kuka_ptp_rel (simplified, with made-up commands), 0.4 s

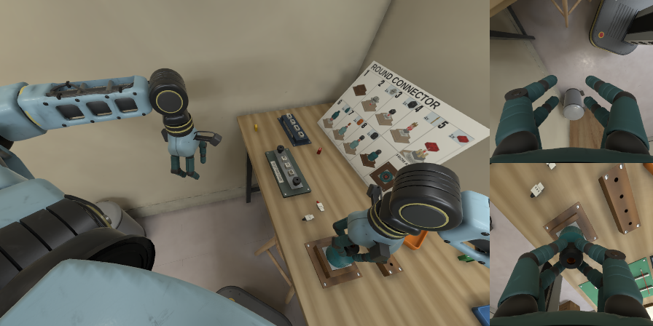R joints 70 45 -73 131 82 -101 165, 339 -117 917, -1 0 -100, 14 -99 0, 9, tips 19 -13 131, 19 12 131, -19 14 130, -19 -15 130. L joints -21 97 24 133 97 -88 62, 347 312 951, 0 0 -100, -96 -29 0, 40, tips 18 28 131, 19 -28 131, -19 -28 131, -19 28 131. Torso joints 659. Base. Camera 121 36 1355, 57 29 -77, 45 -89 0

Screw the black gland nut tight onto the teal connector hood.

R: PTP_REL {A1 0.15, A2 -0.05, A3 -0.06, A4 -0.12, A5 0.14, A6 -0.04, A7 -3.11}
R: GRIP(15.5)
R: SET_thumb({thumb_x 0.9, thumb_y -9.0, thumb_z 1.7})
R: SET_index({index_x -1.0, index_y 13.9, index_z 4.2})
R: SET_middle({middle_x -1.0, middle_y 14.8, middle_z 4.2})
R: SET_ring({ring_x -1.0, ring_y -13.3, ring_z 4.2})
L: PTP_REL {A1 -0.04, A2 0.09, A3 0.01, A4 -0.03, A5 0.04, A6 0.07, A7 0.00}
L: GRIP(39.2)
